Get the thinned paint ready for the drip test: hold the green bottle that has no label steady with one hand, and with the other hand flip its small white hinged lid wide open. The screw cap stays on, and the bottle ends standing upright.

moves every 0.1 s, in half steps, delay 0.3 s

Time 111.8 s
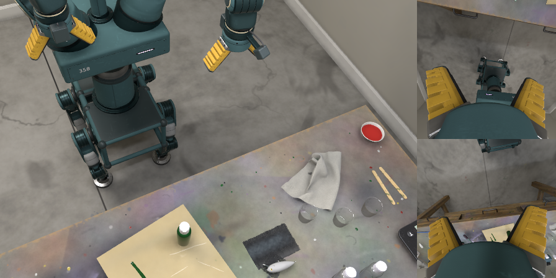C556 R429677426500600500589500545087e370627486 L528687433500600500410500455087e507636515

hold
R507506488498498499500 L499504489497502500500
R521514468495496496500 L497510472493504499500
R537526442491494492500 L495520449487508497500
R548536423488492490500 L493526432481512495500
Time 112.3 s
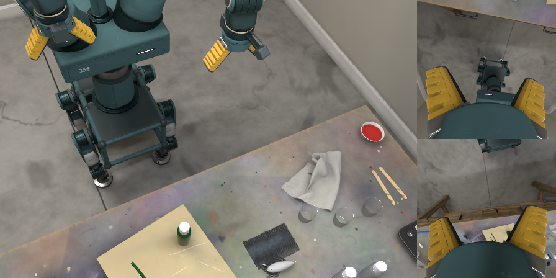C556 R430677426500600500589500545087e370627486 L528687433500600500410500455087e507636515

R554540412485490490500 L491528423478514495500
R555544408483490489500 L489530421478514495500
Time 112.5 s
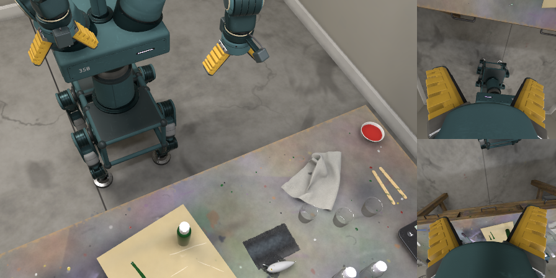C556 R432678422502600498588500547087e371627484 L527688429500600497410499457087e507637513

R556544409483490489500 L491532420477514494500
R556546409483490489500 L492534421477514494500
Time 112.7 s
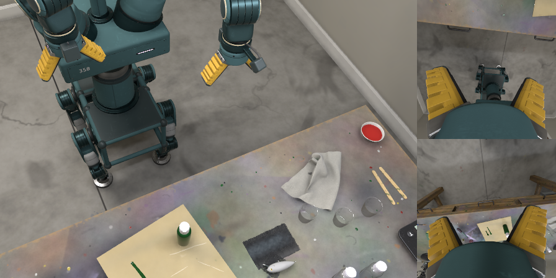C556 R438682413506600493587499549087e375628479 L527691422502599490408498462087e507638510

R555546411482490488500 L492532421477514494500
R554546412483490486500 L492534424478514495500
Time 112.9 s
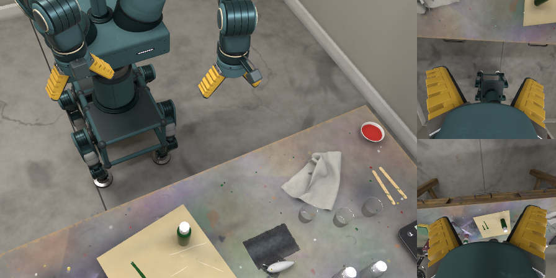C556 R443687404510599488585498553087e380629472 L526694413503598482406497466087e507641506

R555546411485490487500 L491534423475514495500
R555546411483490489500 L492536424475514495500
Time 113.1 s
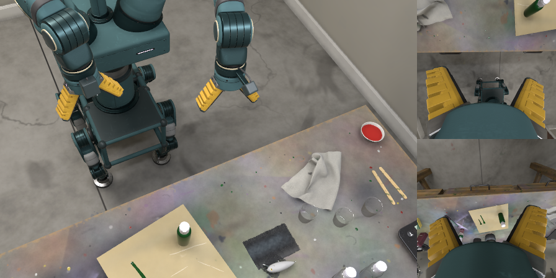C556 R449692395514598483583498556087e385632466 L525698405504597474404496471087e507643502

R555548411482490488500 L492536424477514494500
R554550412482490488500 L492538424478514495500
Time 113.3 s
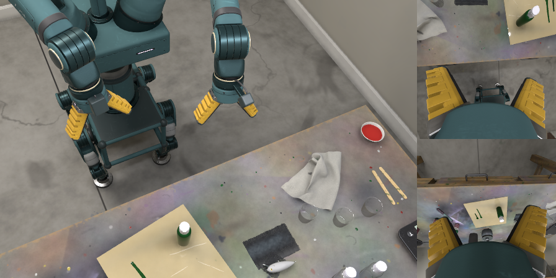C556 R455696386519596478581497559087e389635460 L524701397504594467403496477087e507647497

R555550411485490487500 L492538424478514495500
R555552411485488487500 L492540424475514495500
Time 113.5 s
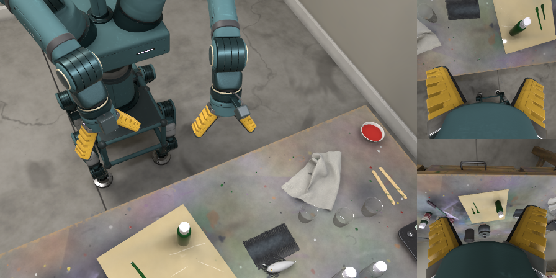C556 R461701376523594474578498562087e394640454 L523705389504591459402496482087e507650493

R553548417483490489500 L491538428477514494500
R545544426485492490500 L493534435480512496500
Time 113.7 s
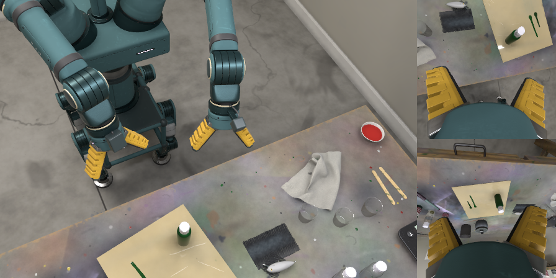C556 R466706367528591470576498565087e398645448 L522709382503588452401497487087e507654489

R539536439488492490500 L495526447483510496500
R529528452491494492500 L499522460487508497500
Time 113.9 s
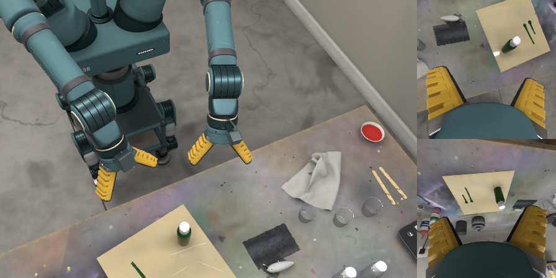C556 R472712358533588467573498568087e403652441 L521713374502583445400498492087e508660484

R517516473494496495500 L498512477491506498500
R508506491 L499504492
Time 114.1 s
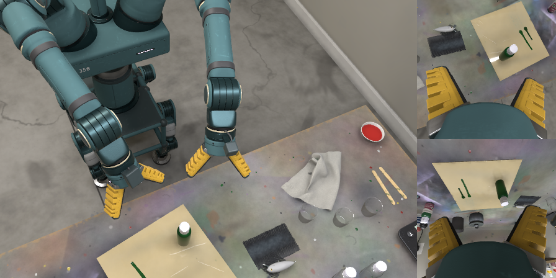C556 R477716351537586464571499570087e407660436 L521717367501580440400499497087e508665480

R501500498
hold
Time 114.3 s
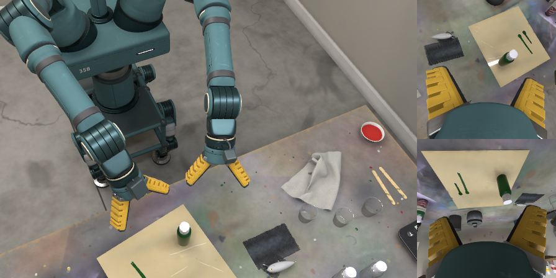C556 R480719346539584462570500572087e410666433 L520719363500577437400500500087e508669478

R498500499498500499467
R499498502493492502500 L490510497496494499500
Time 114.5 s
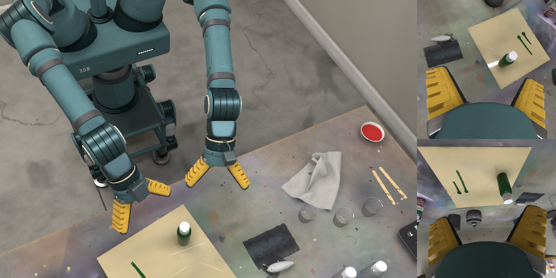C556 R480719346540583462569500572087e410667432 L520719363500577436400500500087e508670477

R499496504484480507500 L475526490490486497500
R498496509472464508500 L456546482484478497500
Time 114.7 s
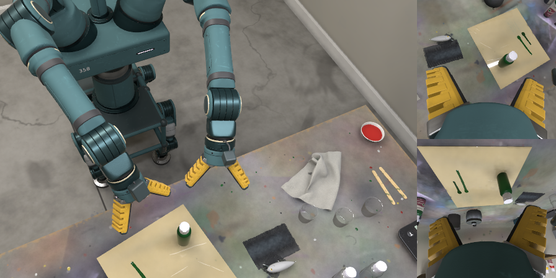C556 R480719346540583462569500572087e410667432 L520719363500577436400500500087e508670477

R496496512464452512500 L442562476480472496500
R494496513460446514500 L438568475478470495500
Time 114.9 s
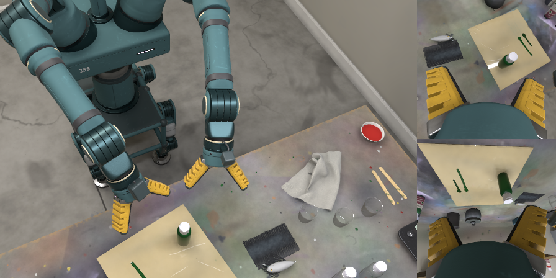C556 R480719346541582461566503575083e410667432 L519720362502575434400500497087e508670477

R497496513460448514500 L441564478477470494500
R497496513463450514500 L451556481478472495500
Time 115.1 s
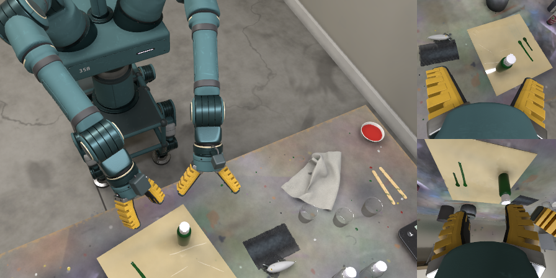C556 R480719347544579458555514583055e407665432 L514726360508571430401501489087e503668476

R497496513460446514500 L457548483480476496500
R494496513457442514500 L467536486485482496500
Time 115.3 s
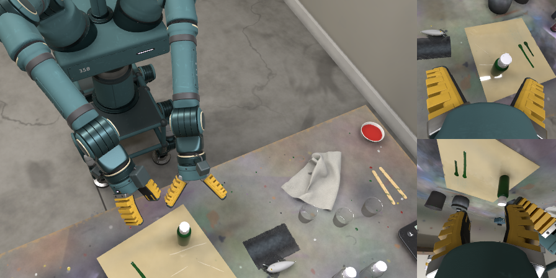C556 R479718349548575455537529588055e403663433 L508733358517565426402501478087e492668472

R496498515457442514500 L481518492491490498500
R497498516456440516500 L493506496
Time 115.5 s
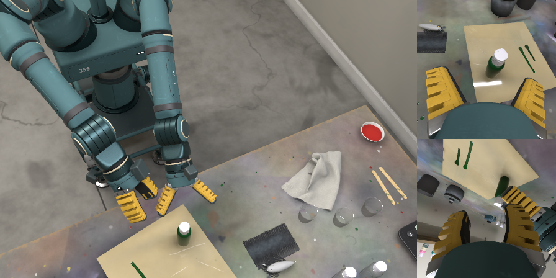C556 R479717350553572455518543589055e399662433 L503739356525559423405501469087e477671468

R499500517455438515500 L500500500498498499500
R497500516455440515500
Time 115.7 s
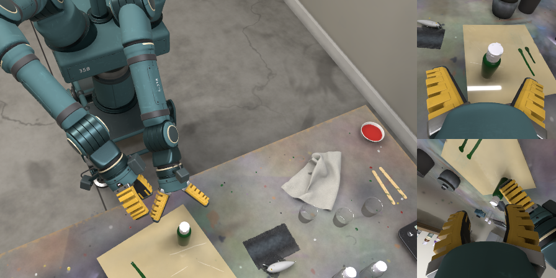C556 R478717351559567455498557582055e393663432 L500742354530555422407500464087e465676465

R494502513455440515500
R497502516456440516500
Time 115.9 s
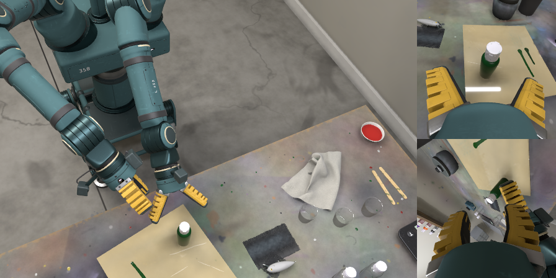C556 R478717353565564458477568569055e388666430 L500742354531555422407500463087e462677465

R497504516460444514500
R497502513464450512500
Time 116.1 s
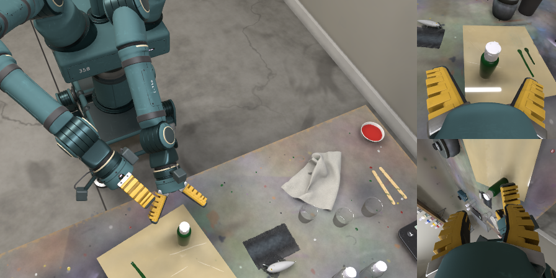C556 R478717355570561462460577550055e382670428 L499742354531554422407500463087e461678465

R497504510471460510500
R499502507479472506500
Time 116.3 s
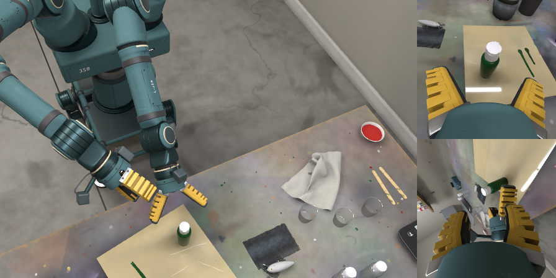C556 R478717357574560468447580528055e377676426 L499742354531554422407500463087e461678465

R499502504487484503500
hold
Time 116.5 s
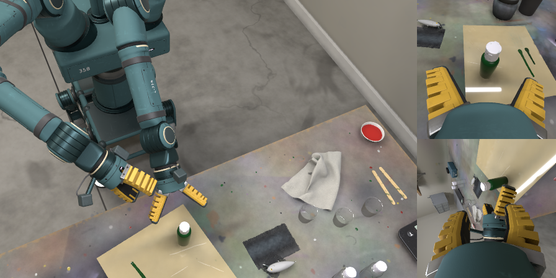C556 R477717358576559474441580509055e375681424 L499742354531554422407500463087e461678465

hold
hold
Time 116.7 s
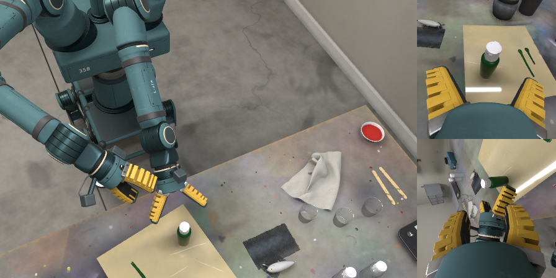C556 R477717358577559476439579498055e374684423 L499742354531554422407500463087e461678465

R503498500502500501500 L506510487500500500467
R501496498 L509520474
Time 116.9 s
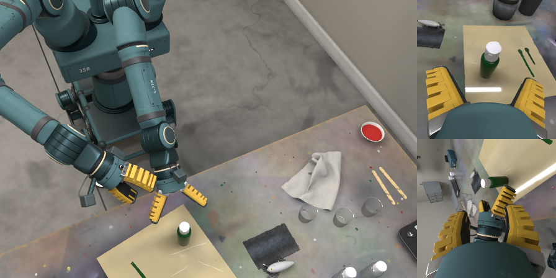C556 R477718358577559477439579497055e373685423 L499742354531554422407500463087e461678465

L513528462
R502500501502500501500 L516528459
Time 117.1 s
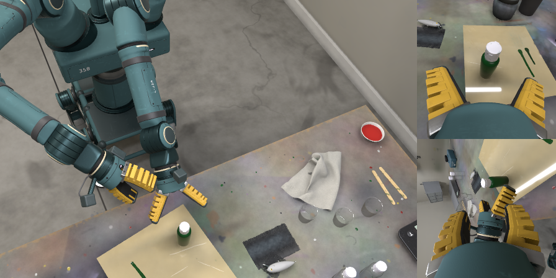C556 R477718359577559477439579497055e373685423 L499742354531554422407500463087e461678465

R500502503 L512524466
R502504501 L509516479
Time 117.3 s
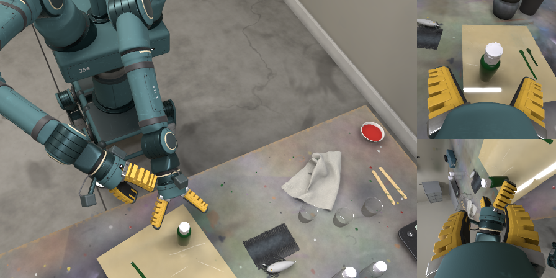C556 R477717358577559477438579497055e374684423 L501745351531554422407500463077e463681463

L503506490
hold
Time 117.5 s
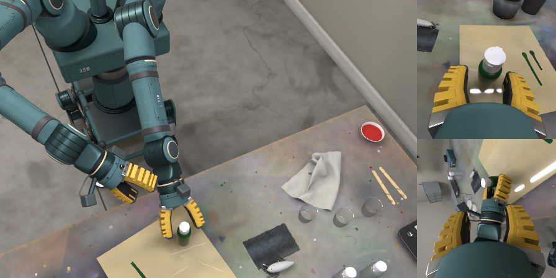C556 R477717359577560477438579498055e374684423 L502748346531555422407500463055e467688461

hold
hold
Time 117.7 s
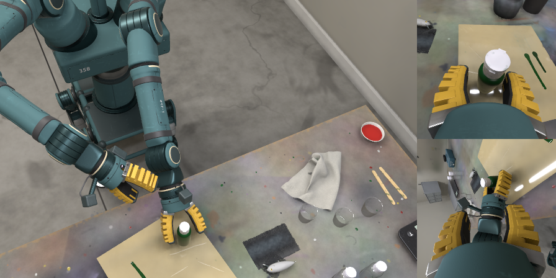C556 R477718359577560477438578498055e374684423 L503749345531554422407500463055e470692460

L500500500502500501460
L500500500502500501460
L500500500500500500460
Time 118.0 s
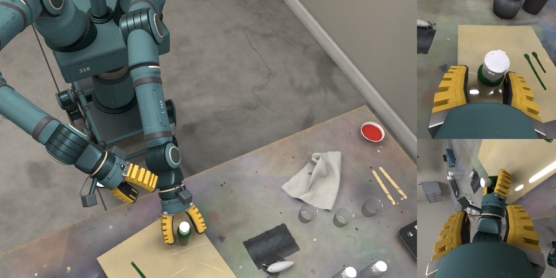C556 R477718359577560477438578498055e374684423 L503749345531554422407500463055e470692459

hold
L500500500500500500460
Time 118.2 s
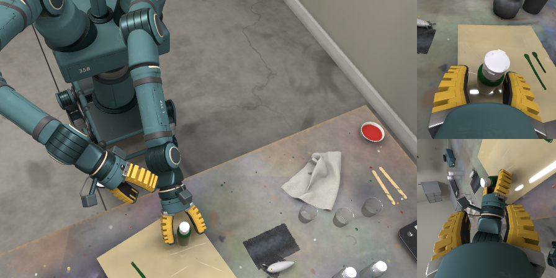C556 R477718359577560477438579498055e374684423 L503749344531555422407500463055e470692460

L500500500500500500468
hold
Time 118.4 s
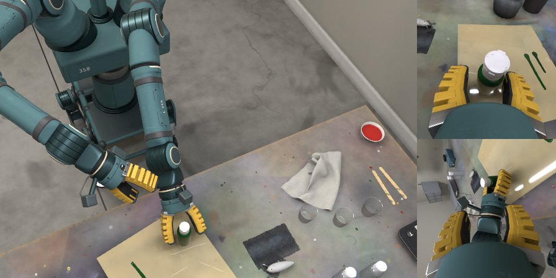C556 R477718359577560477438578498055e374684423 L503749344531555422407500463050e470692460

hold
L502502501500504500500
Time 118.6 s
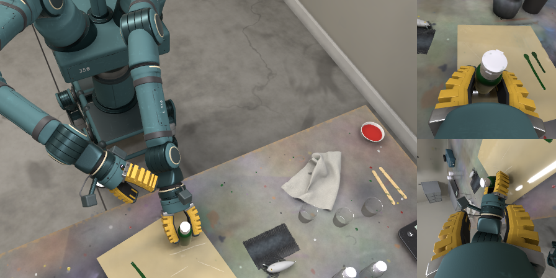C556 R477718359577560477438579498055e374684423 L503749344531555422407500463032e470692460

L502498501500512500500
R498500499 L501494506500520500500
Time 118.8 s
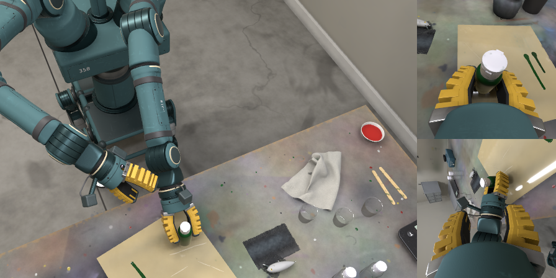C556 R477718359577560477438578498055e374684423 L503749345531555422407500463031e470692460

L498492509500530500500
L493490512499536502500
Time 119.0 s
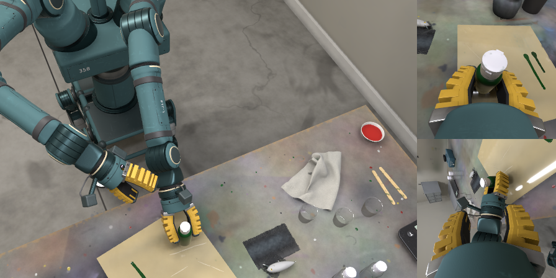C556 R477718359577560477438579498055e374684423 L503749345530555422407500464031e471692460

L493490515500538503500
L493492515502540501500
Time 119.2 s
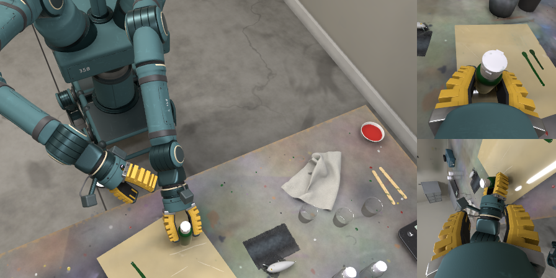C556 R477718358577560477438578498055e374684423 L503749345525555420405500470031e474689460

L493492515500540500500
R499502502500498497500 L493492515497538500500
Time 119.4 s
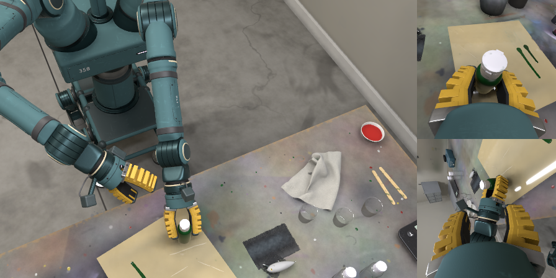C556 R477718358577560477438579498055e374684423 L502748346515555418402500482031e483686462

L495492516499538502500
R498500499500500500500 L496496517499540502500e592568529
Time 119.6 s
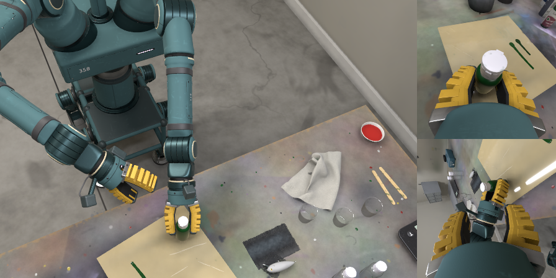C556 R477718358577560477438579498055e374684423 L501748348504556417400500496031e494685465

L497496516499540502500e569572523
R500500500 L496498517499538502500e551572516
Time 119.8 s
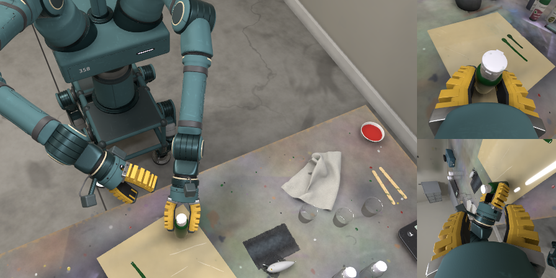C556 R477718359577559478439579497055e373685423 L500747349493555417400500509031e506688468

L496502517499538502500
L496506515499536502500
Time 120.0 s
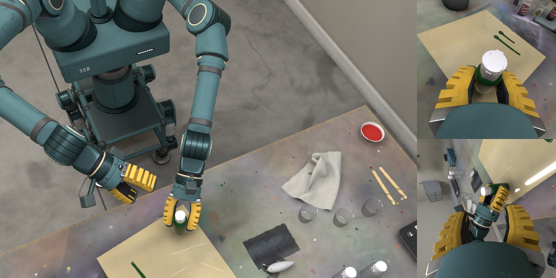C556 R477718359578559478439579497055e373685423 L500747351481555419403500522031e515694471

L497506513499534502500
L495506509500528500500
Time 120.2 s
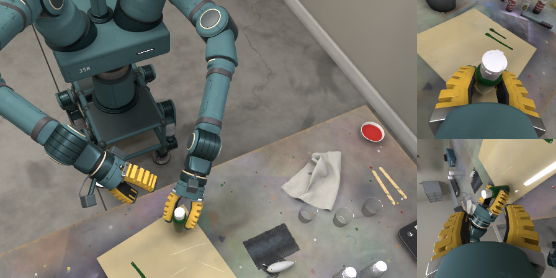C556 R477718358577559478439579497055e373685423 L499746353470555422407500536031e521701473

L498508506500522500500
L497508503500514500500
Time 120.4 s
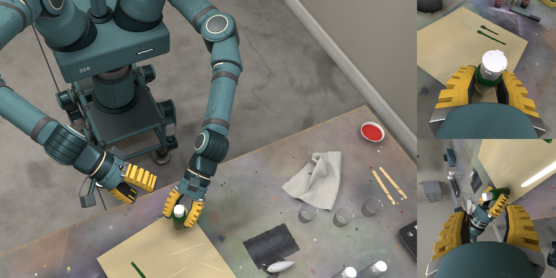C556 R477718358577559478439579497055e373685423 L499747355460555426412500548031e523708474

L499508502
L499504502500502500500
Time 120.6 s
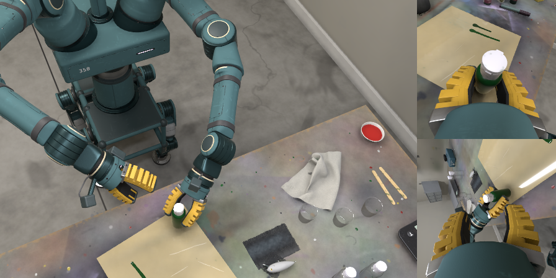C556 R477718359577559478439579497055e373685423 L499748356452554431418500557031e522712473

hold
hold
